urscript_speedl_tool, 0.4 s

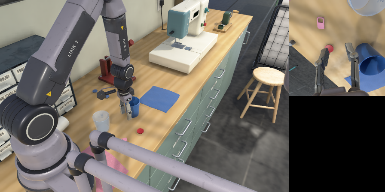R -76 582 607, 0 100 0, -61 0 79, 34. Camera 684, 0 63 78, 100 0 0

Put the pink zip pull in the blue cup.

speedl(in_tool([0.077, -0.068, 0.049, -0.02, -0.01, 0.08]), a=5)
rq_move(162)
